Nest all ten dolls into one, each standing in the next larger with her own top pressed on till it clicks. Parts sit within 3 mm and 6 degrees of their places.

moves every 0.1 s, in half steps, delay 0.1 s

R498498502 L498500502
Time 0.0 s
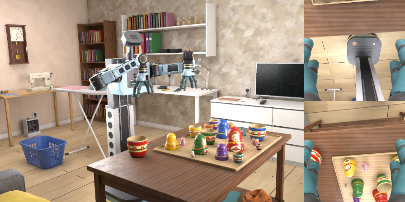C510 R483571723500600500570500571112t519434631i519566631m481566631r481434631e414548714 L559570771500600500430500429112t519566631i519434631m481434631r481566631e566538843

R490498497 L505502510
R472498487e468486503 L512506521498498498500t500499500i500501500m500501500r500499500e507488523
R448500469e434474507 L526510537496496496500t500488500i500512500m500512500r500488500e513484549
R423498454e405462516 L536514555495492494500e516478571
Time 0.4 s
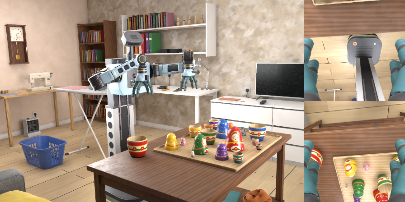C510 R481571722500600500570500571112t519434631i519566631m481566631r481434631e412548714 L561570772500600500430500429112t519565631i519435631m481435631r481566631e567538844

R404498444e394468525 L550522573493490495500t500489500i500511500m500511500r500489500e518490591
R395498441e395478533 L564528590493488493500t500489500i500511500m500511500r500489500e517508603
R406498446 L573534603493488491500t500489500i500511500m500511500r500489500e512518615
R425498456 L580536610493488491500t500489500i500511500m500511500r500489500
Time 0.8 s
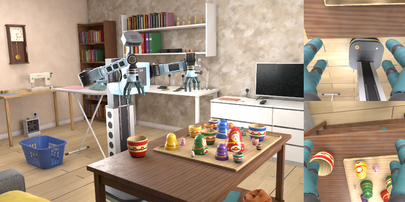C510 R466571713500600500570499571112t519434631i519566631m481566631r481434631e397543717 L569574783504600496434500425085t519550631i519449631m481449631r481551631e569536858

R451498471 L582538612493486491500t500489500i500511500m500511500r500489500
R472498485 L582538612493486491500t500489500i500511500m500511500r500489500
L580538612493486489500t500489500i500511500m500511500r500489500
L580538612493486489500t500488500i500511500m500511500r500489500
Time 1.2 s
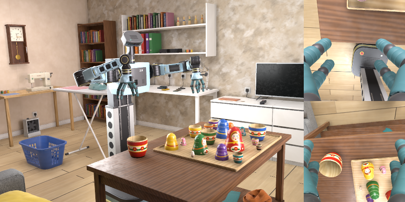C510 R458571708500600500570499571112t519434631i519566631m481566631r481434631e388542721 L582580800510599492439500420059t519536631i519461632m481461632r481539631e570540877

L580538612493486489500t500488500i500512500m500512500r500488500
R498500502 L580538612493486489500t500494500i500512500m500512500r500488500
L580536612493486487500t500494500i500506500m500506500r500494500
L578536612495486486500i500506499m500506499r500494499
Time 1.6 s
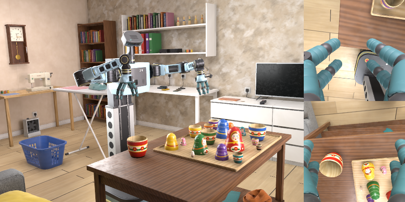C510 R458571708500600500570500571112t519434631i519566631m481566631r481434631e387542721 L595586817516598488446499416035t519525632i519474632m481474632r481526632e565543894

L578536610495486486500t500489497i500513496m500513496r500487496
L580538610495486486500t500497499i500504499m500504499r500496499
L580538610495484486500t500501500i500500501m500500501r500500501
L580538612495484486500i500496501m500496501r500504501
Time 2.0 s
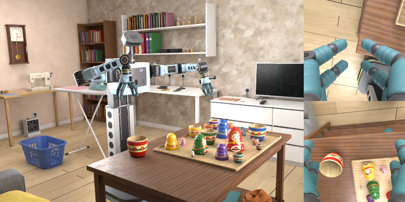C510 R458571708500600500570500571112t519434631i519566631m481566631r481434631e388542721 L608592834524596487452500412020t519518630i519482630m481482630r481518630e557544907

L580536612495486486500i500497501m500497501r500503501
L580536612495486486500
L578534608495486486500
L573534603495486486500
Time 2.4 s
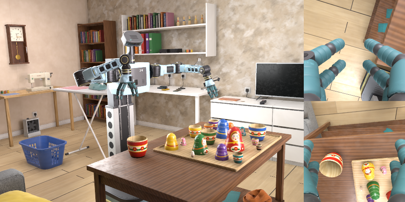C510 R458571708500600500570500571112t519434631i519566631m481566631r481434631e388542721 L621598852531594486459500409027t519521631i519479631m481479631r481522631e551544914

L562528588497488488500
L548522569497490490500
L531514545
L517506524
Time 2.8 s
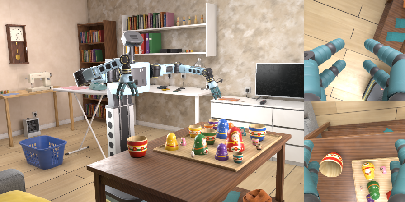C510 R458571708500600500570500571112t519434631i519566631m481566631r481434631e388542721 L631603865537592486465499406027t519521631i519478631m481478631r481522631e548544917

hold
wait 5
R496498500 L496498500
hold
hold
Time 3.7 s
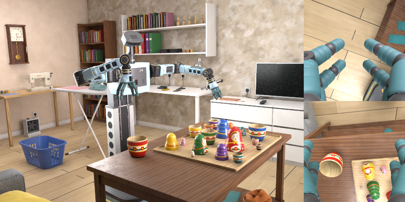C510 R458571708500600500570500571112t519434631i519566631m481566631r481434631e388542721 L633604867538591486466500406027t519521631i519478631m481478631r481522631e548544917

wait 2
B500501498
B501502493
B502504486
B503506478
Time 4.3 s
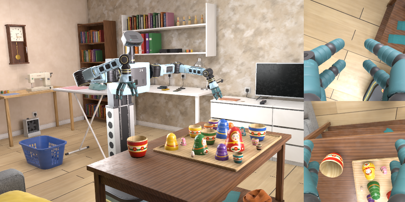C510 R457571708500600500571500570112t519434631i519566631m481566631r481434631e387542722 L633603866538591486465500406027t519521631i519478631m481478631r481522631e549544917

B504508470
R498500502 B505509463
B507511457
B508513450
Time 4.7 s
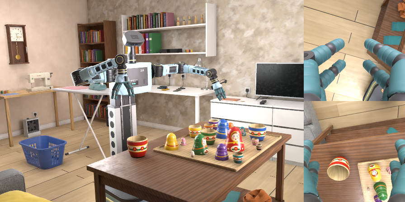C510 R450571709500600500576500564112t519434631i519566631m481566631r481434631e381542728 L638604852537591482458500409027t519521631i519478631m481478631r481522631e558544909

B508515444
B509516438
B510517433
B511518428
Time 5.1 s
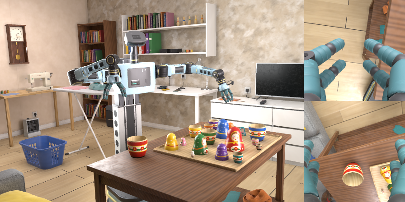C510 R437571712500600500586500552112t519434631i519566631m481566631r481434631e371542742 L645604824533591477444500417027t519521631i519478631m481478631r481522631e575544892

B511519424
B512520421
B513521418
B513522415
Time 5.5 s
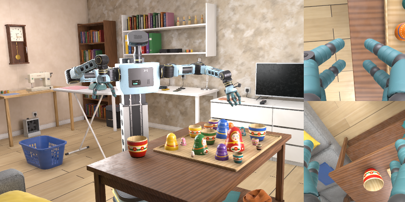C510 R419571719500600500595500532112t519434631i519566631m481566631r481434631e362542762 L646604783528591470427500431027t519521631i519478631m481478631r481522631e593544865

B513522413
B514523412
B514523412
B514522412
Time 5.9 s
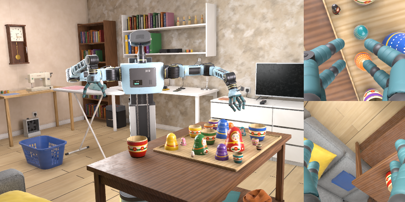C510 R401571732500600500600500507112t519434631i519566631m481566631r481434631e356542788 L638604738519591464413500451027t519521631i519478631m481478631r481522631e606544831

B513522413
B513522414
B513521416
B513520419
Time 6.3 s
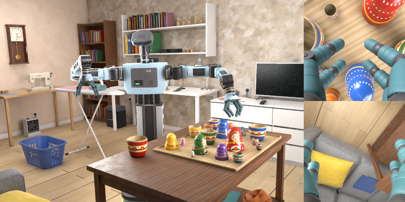C510 R387571749500600500598500482112t519434631i519566631m481566631r481434631e358542815 L617604695510591461403500475027t519521631i519478631m481478631r481522631e610544793

B512520423
B511519427
B510518432
B509516437
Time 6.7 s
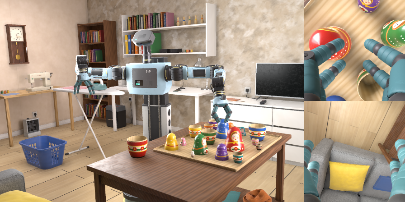C510 R378571767500600500592500461112t519434631i519566631m481566631r481434631e365542837 L591604663501591460400500497027t519521631i519478631m481478631r481522631e606544760

B509515442
B508513448
B507512454
B505510461
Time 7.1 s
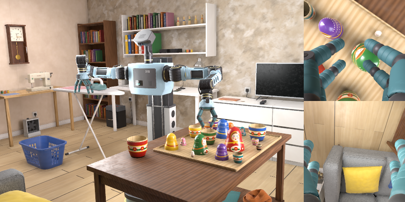C510 R374571782500600500584500445112t519434631i519566631m481566631r481434631e373542853 L566604643494591460401500514027t519521631i519478631m481478631r481522631e597544736

B504509468
B503507476
B503504483
B502502490
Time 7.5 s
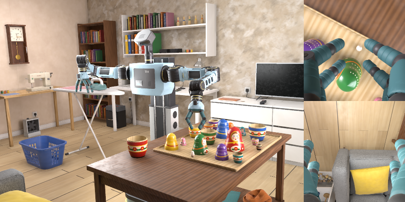C510 R374571790500600500578500438112t519434631i519566631m481566631r481434631e379542862 L551604633490591461403500524027t519521631i519478631m481478631r481522631e591544723

hold
hold
hold
hold
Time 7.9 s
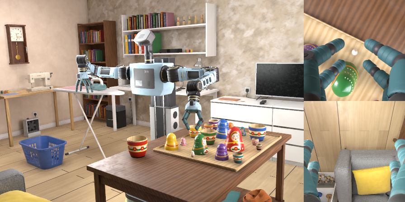C510 R373571792500600500577500436112t519434631i519566631m481566631r481434631e380542863 L548604632489591461403500526027t519521631i519478631m481478631r481522631e590544721

hold
hold
L500510502
L500522502
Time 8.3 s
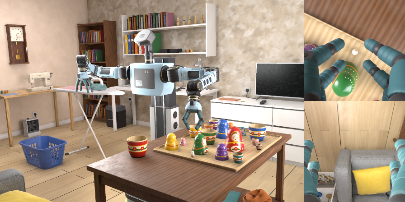C510 R373571792500600500577500436112t519434631i519566631m481566631r481434631e380542863 L548604632489591461403500526027t519521631i519478631m481478631r481522631e590544721

L498538500
L498548500
L496560498
L496568498
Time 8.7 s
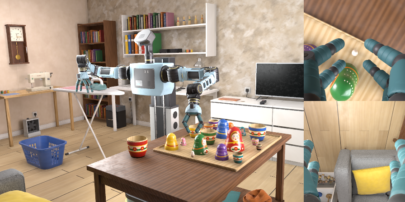C510 R373571792500600500577500436112t519434631i519566631m481566631r481434631e380542863 L547608632489591461403500526027t519521631i519478631m481478631r481522631e589544720

L496562500
L498550500
L500530502
hold
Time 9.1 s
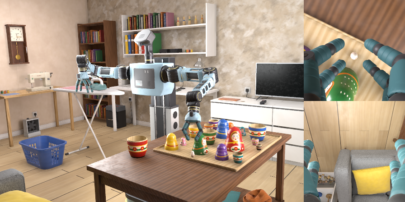C510 R373571792500600500577500436112t519434631i519566631m481566631r481434631e380542863 L547619631489591461403500526027t519521631i519478631m481478631r481522631e587545717

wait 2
L500498502
hold
L500508502
L500526502
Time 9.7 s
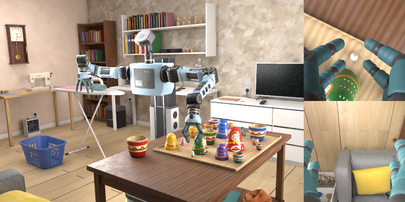C510 R373571792500600500577500436112t519434631i519566631m481566631r481434631e380542863 L547621631489591461403500526027t519521631i519478631m481478631r481522631e587546717

L500548502
L500568502
L500570502
L500560504
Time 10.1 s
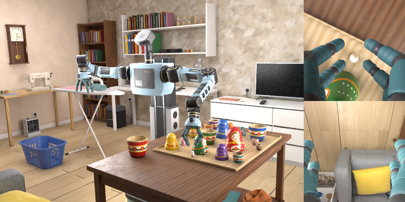C510 R373571792500600500577500436112t519434631i519566631m481566631r481434631e380542863 L547627631489591461403500526027t519521631i519478631m481478631r481522631e585547715

L500540504
hold
hold
hold
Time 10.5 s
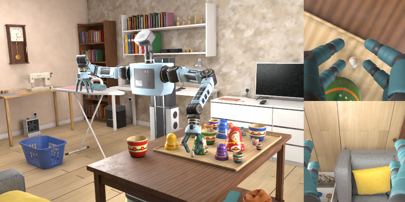C510 R373571792500600500577500436112t519434631i519566631m481566631r481434631e380542863 L547635631489591461403500526027t519521631i519478631m481478631r481522631e583548713

Lt500495500i500505500m500505500r500495500
hold
Lt500495500i500505500m500505500r500495500
Lt500495500i500505500m500505500r500495500
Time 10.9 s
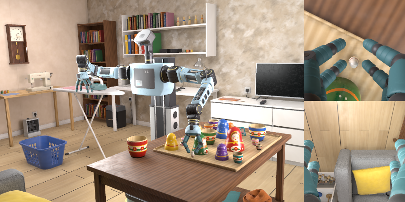C510 R373571792500600500577500436112t519434631i519566631m481566631r481434631e380542863 L547635631489591461403500526021t519518631i519481631m481481631r481519631e583548713

Lt500495500i500505500m500505500r500495500
Lt500495500i500505500m500505500r500495500
Lt500495500i500505500m500505500r500495500
Lt500495500i500505500m500501500r500499500
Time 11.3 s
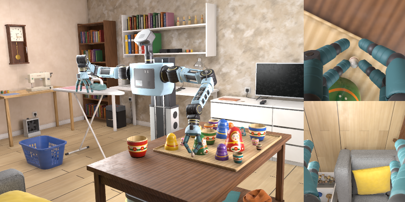C510 R373571792500600500577500436112t519434631i519566631m481566631r481434631e380542863 L547635631489591461403500526010t519513631i519487631m481486631r481514631e583548713

Lt500495500i500505500
Lt500495500i500505500m500500499r500500499
Lt500496500i500505500
Lt500498499i500503498m500505498r500495498
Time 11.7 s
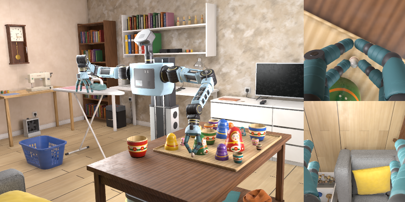C510 R373571792500600500577500436112t519434631i519566631m481566631r481434631e380542863 L547635631489591461403500526000t519507631i519492631m481486632r481514631e583548713

Lr500495499
Lt500498499i500503498m500506499r500494499
Lt500498499
hold
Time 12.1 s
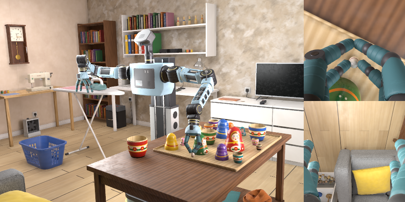C510 R373571792500600500577500436112t519434631i519566631m481566631r481434631e380542863 L547635631489591461403500526000t519506631i519492631m481487631r481513631e583548713

hold
L500492500
L500482500
L502464502
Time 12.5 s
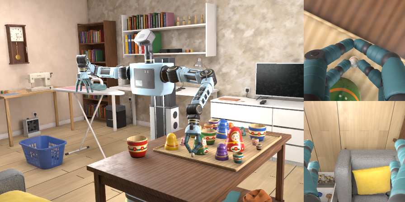C510 R373571792500600500577500436112t519434631i519566631m481566631r481434631e380542863 L547635631489591461403500526000t519506631i519492631m481487632r481513631e583548713

L507444505
L519418508500494500500
L534396515500490500500
L557386522500482500500
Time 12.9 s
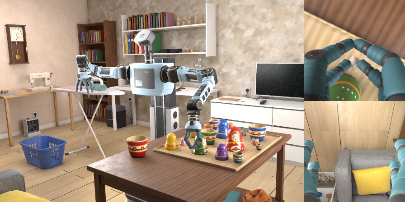C510 R373571792500600500577500436112t519434631i519566631m481566631r481434631e380542863 L548628631490591460403500525000t519506631i519492631m481487632r481513631e586547716

L580388530500476500500e549478565
L601402538500470500500
L615418544502466500500
L626436547502462500500
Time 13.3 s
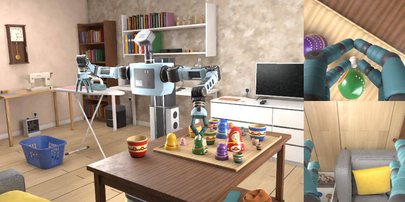C510 R373571792500600500577500436112t519434631i519566631m481566631r481434631e380542863 L558610635494591459401500514000t519506631i519492631m481487632r481513631e593542725

L632448550502460500500
L636460550500458500500e528484571
L638468552500458500500e523488568
L638476554500458500500e519490562
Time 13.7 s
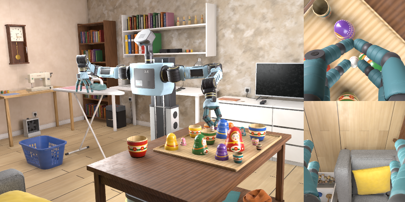C510 R373571792500600500577500436112t519434631i519566631m481566631r481434631e380542863 L579601642503591459400500493000t519506631i519492631m481487632r481513631e599539738

L640482554500458500500e516494559
L640490554500458500500
L642498551502456500500
L640510552502456500500
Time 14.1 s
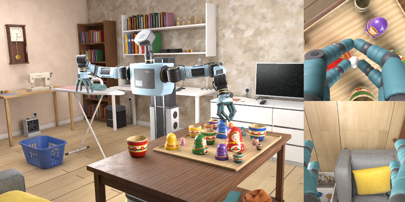C510 R373571792500600500577500436112t519434631i519566631m481566631r481434631e380542863 L601598650511591461404499471000t519506631i519492631m481487632r481513631e602538748

L636524552502458498500e505504524
L628546549500460498500
L617566546500464498500
L596588536500470498500
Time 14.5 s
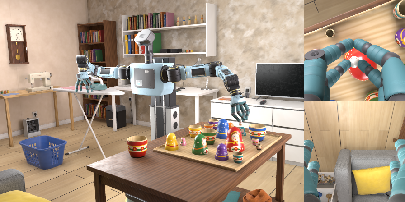C510 R373571792500600500577500436112t519434631i519566631m481566631r481434631e380542863 L623601658520592465414499450000t519506631i519492631m481487632r481513631e603538752

L571602527500478498500
L544594517e500530478
L523576510
L509548505
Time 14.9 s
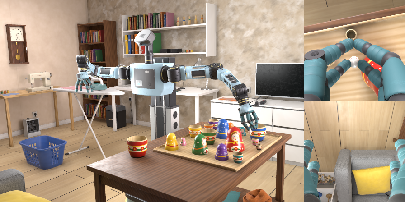C510 R373571792500600500577500436112t519434631i519566631m481566631r481434631e380542863 L636616663525592468422500438000t519506631i519492631m481487632r481513631e602542750

hold
hold
hold
hold
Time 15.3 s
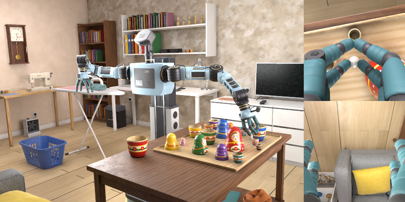C510 R373571792500600500577500436112t519434631i519566631m481566631r481434631e380542863 L637622663525591468422500437000t519506631i519492631m481487632r481513631e602544749

L511502489
L523506473
L537512454
L544518443500498500500
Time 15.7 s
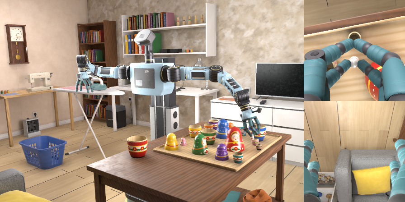C510 R373571792500600500577500436112t519434631i519566631m481566631r481434631e380542863 L639623661525591468422500438000t519506631i519492631m481487632r481513631e602545747

L537530450
L527538467
L514540482498500498500
L508536495
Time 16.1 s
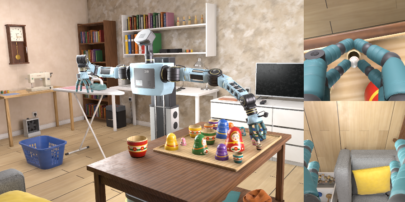C510 R373571791500600500577500436112t519434631i519566631m481566631r481434631e380542863 L645628654525592469422500437000t519506631i519492631m481487632r481513631e598549735

L502528500
L500520502
Lt500503500i500499500m500502499r500499499
Lt500510500i500492500m500496499r500505499
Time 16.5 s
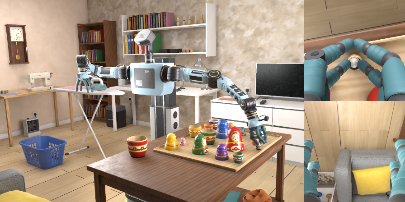C510 R373571792500600500577500436112t519434631i519566631m481566631r481434631e380542863 L645633653525591468422500437000t519506631i519492631m481487632r481513631e596552731

Lt500515500i500486500m500492499r500509499
Lm500491500r500509500
Lt500508500
Lm500497500r500503500
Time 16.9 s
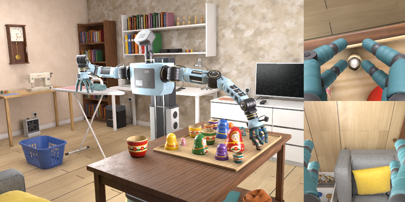C510 R373571792500600500577500436112t519434631i519566631m481566631r481434631e380542863 L645634653525591468422500437023t519520631i519481631m481480631r481520631e596552731

Lr500501500
L500498502
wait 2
L498484502
L496466502500502500500e510492521
L490444503500508500500
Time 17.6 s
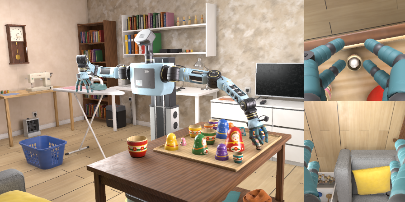C510 R373571792500600500577500436112t519434631i519566631m481566631r481434631e380542863 L645633653525591468422500437027t519522631i519478631m481479631r481522631e596552731

L482426504500516500500t500503500i500497500m500497500r500503500
L470414503500528500500
L460412504500538500500
L452420503498546500500r500501500
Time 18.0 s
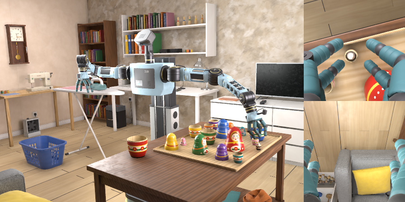C510 R373571792500600500577500436112t519434631i519566631m481566631r481434631e380542863 L642622653522591466417500445032t519524631i519476631m481476631r481524631e599549737

L448432503498550500500
L444444504500550500500
L444454504500550500500
L444462504500550500500e507502525
